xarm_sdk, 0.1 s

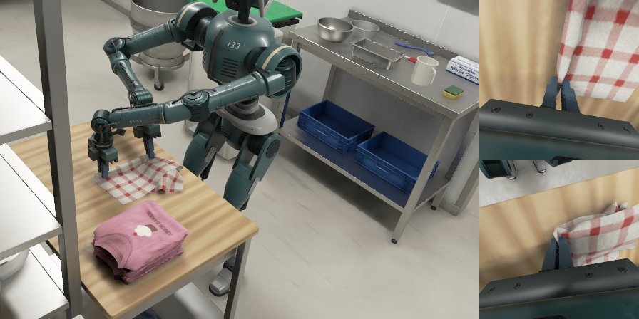R 368 -44 826, 1 31 -95, 1 95 31, 3. L 564 -41 826, 0 -1 -100, 0 100 -1, 10. Base. Camera 1255 1126 1892, -62 -52 -58, -71 69 14
right.set_servo_cartesian([368.3, -44.0, 826.2, 162.1, 0.5, 179.4])
right.set_gripper_position(24)
left.set_servo_cartesian([564.3, -40.7, 826.5, -179.6, -0.1, -180.0])
left.set_gripper_position(74)
base.move(0.0, 0.0, 0.0)

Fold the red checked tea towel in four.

right.set_servo_cartesian([368.3, -45.0, 826.2, 162.3, 0.6, 179.4])
right.set_gripper_position(13)
left.set_servo_cartesian([564.3, -41.7, 826.5, -179.2, -0.2, -180.0])
left.set_gripper_position(42)
